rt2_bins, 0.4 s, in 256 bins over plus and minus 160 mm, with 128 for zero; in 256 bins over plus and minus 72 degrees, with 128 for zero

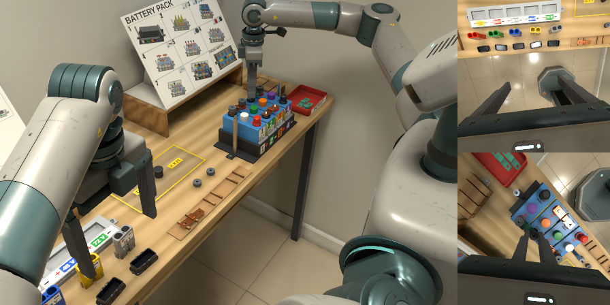R 630 -465 134, 0 0 -100, -54 84 0, 24. L 451 287 292, 0 0 -100, 0 -100 0, 128. Base. Camera 81 565 803, 41 -67 -62, -85 -53 0

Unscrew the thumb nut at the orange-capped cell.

0 128 128 128 128 128 212 255 128 128 128 128 128 128 0 128 128 128
